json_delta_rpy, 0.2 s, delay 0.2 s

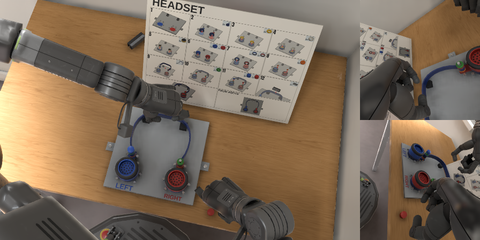R 295 -85 82, 0 0 -100, 10 99 0, 16, tips 17 25 106, 17 69 108, 6 43 74, -10 40 66, -21 39 59. L 399 138 102, 0 0 -100, -64 77 0, 14, tips 18 -27 106, 17 -67 108, 6 -43 74, -10 -40 66, -22 -39 59. Base. Camera 112 -106 1083, 29 21 -93, 60 -80 1

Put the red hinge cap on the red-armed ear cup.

{"right": {"position": {"x": 0.3, "y": 0.3, "z": -21.7}, "rotation": {"roll": 0.1, "pitch": -0.1, "yaw": 0.3}}}
